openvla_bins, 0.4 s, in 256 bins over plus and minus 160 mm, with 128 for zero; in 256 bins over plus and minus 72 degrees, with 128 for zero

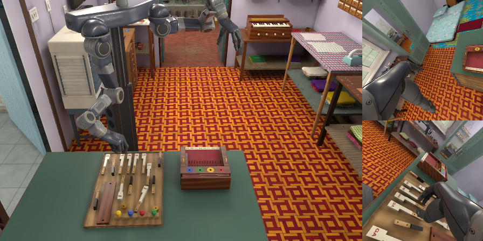R -310 153 1470, 7 82 57, 100 -6 -3, 20, tips 15 30 124, 24 64 126, 6 64 125, -10 40 66, -21 39 59. L 241 -390 1514, 0 83 56, -75 -38 55, 96, tips 15 12 123, 21 -106 124, 4 -106 125, -13 -107 122, -28 -104 102. Base. Camera 1890, 0 -83 -56

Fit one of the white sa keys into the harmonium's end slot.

120 147 144 128 126 126 53 128 128 128 128 128 128 128 128 128 128 128 128 128 128 128 128 128 128 128 128 128 255 128 128 128 128 128 128 128 128 128 128 128 128 128 128 128 128 128 128
